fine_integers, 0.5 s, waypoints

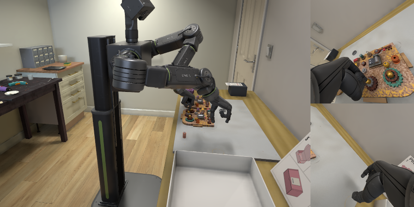R 483 -277 949, 0 1 -100, 98 18 0, 27, tips 13 12 105, 13 67 105, 6 36 63, -8 34 55, -18 32 50. L 356 2 882, 0 0 -100, -88 -47 0, 0, tips 18 -37 67, 15 -41 105, 5 -36 63, -8 -34 55, -18 -32 50. Base. Camera 348 -1101 1314, -15 93 -35, 99 16 0
48295,-27702,94878,-20118,-24054,-96,2720,1298,1166,10450,1272,6654,10523,558,3636,6258,-825,3360,5547,-1768,3248,5035,35565,165,88224,-26887,16232,-51,0,1786,-3684,6745,1473,-4054,10477,518,-3641,6268,-841,-3368,5548,-1827,-3226,4993,0,0,0

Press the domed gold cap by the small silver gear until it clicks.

48298,-27743,94852,-20122,-24056,-85,2757,1305,1128,10449,1272,6649,10526,559,3638,6269,-828,3367,5547,-1744,3240,5039,35552,149,87617,-26933,16099,30,0,1751,-3704,6790,1445,-4014,10454,516,-3640,6259,-869,-3366,5525,-1815,-3228,4983,-29,9,2
